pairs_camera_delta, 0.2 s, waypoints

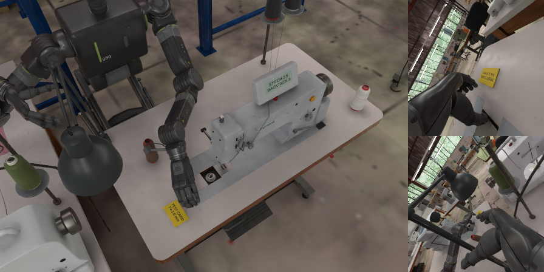R -446 -98 994, 94 -11 32, 21 93 -31, 96, tips 15 -12 123, 21 106 124, 4 106 125, -13 107 122, -28 104 102. L -52 201 1130, 37 70 60, 4 -66 75, 68, tips 15 -5 125, 21 -88 126, 4 -89 125, -12 -90 122, -27 -91 108. Camera 1051, -3 -59 -80

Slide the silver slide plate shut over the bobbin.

R: position x=+0 y=+0 z=+0 | L: position x=+10 y=-5 z=+5 rotation rx=+0.1 ry=+0.0 rz=+0.0 grip=+1 thumb thumb_x=+0 thumb_y=+0 thumb_z=+0 index index_x=+0 index_y=-1 index_z=+0 middle middle_x=+0 middle_y=-1 middle_z=+0 ring ring_x=+0 ring_y=+1 ring_z=+0 little little_x=+0 little_y=+0 little_z=-1
